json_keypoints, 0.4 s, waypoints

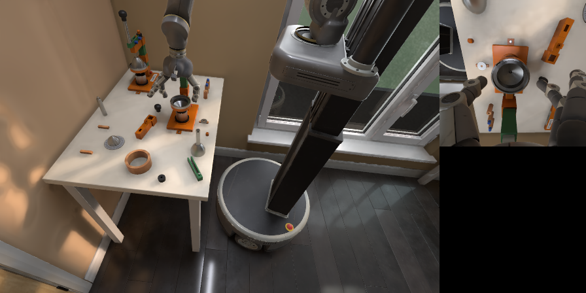R 505 104 906, 4 0 -100, 96 27 4, 104, tips 0 -66 176, 30 115 165, 0 62 178, -30 115 164. Base. Camera 113 766 1426, 18 -65 -74, -93 -35 8
{"arm": {"points": [500.4, 104.1, 1025.8, 445.2, 87.4, 903.6, 564.5, 121.5, 908.1], "thumb": [0.0, -65.9, 176.1], "index": [30.3, 115.5, 164.7], "middle": [0.0, 61.6, 178.0], "ring": [-30.3, 115.4, 164.4]}, "base": [0.0, 0.0, 0.000]}

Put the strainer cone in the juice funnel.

{"arm": {"points": [515.6, 123.6, 1048.2, 460.4, 107.0, 926.2, 579.0, 140.7, 930.3], "thumb": [0.0, -64.0, 176.0], "index": [30.3, 124.5, 157.3], "middle": [0.0, 62.6, 177.9], "ring": [-30.3, 124.5, 157.5]}, "base": [-0.1, 0.0, 0.000]}
